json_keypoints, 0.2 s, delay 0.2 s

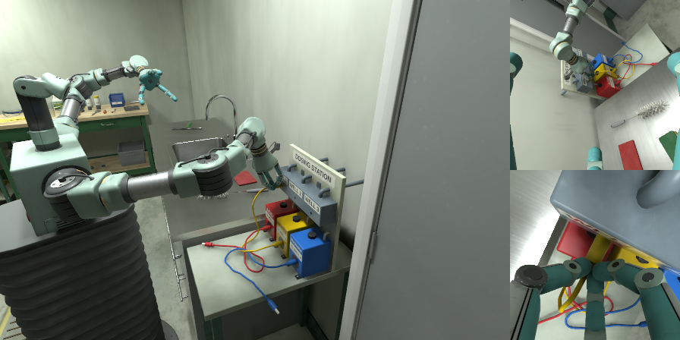R 658 -291 1082, 34 -9 -94, -29 -96 -2, 1, tips 0 -13 145, 5 3 143, -6 4 149. L 445 197 1391, 2 -93 -38, -89 16 -43, 142, tips 0 82 147, 71 -41 147, -71 -41 147. Base. Camera 51 -1006 1580, 54 73 -42, 80 -60 -2
{"right": {"points": [617.3, -280.4, 1194.9, 661.1, -280.6, 1082.7, 655.0, -301.0, 1082.3], "thumb": [0.0, -13.1, 145.5], "index": [4.8, 3.4, 142.8], "middle": [-5.8, 3.8, 148.6]}, "left": {"points": [442.9, 308.3, 1436.3, 373.3, 209.9, 1356.1, 517.1, 184.4, 1426.4], "thumb": [0.0, 82.0, 146.6], "index": [71.1, -41.0, 146.5], "middle": [-71.1, -41.0, 146.5]}, "base": [0.0, 0.0, 0.000]}

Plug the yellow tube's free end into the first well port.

{"right": {"points": [615.3, -278.6, 1196.7, 661.6, -268.4, 1084.3, 649.1, -309.8, 1083.7], "thumb": [0.0, -20.6, 146.3], "index": [17.9, 9.8, 146.8], "middle": [-17.6, 10.3, 146.7]}, "left": {"points": [443.1, 308.3, 1436.3, 373.6, 209.9, 1356.0, 517.3, 184.4, 1426.4]}, "base": [-0.1, 0.0, 0.000]}
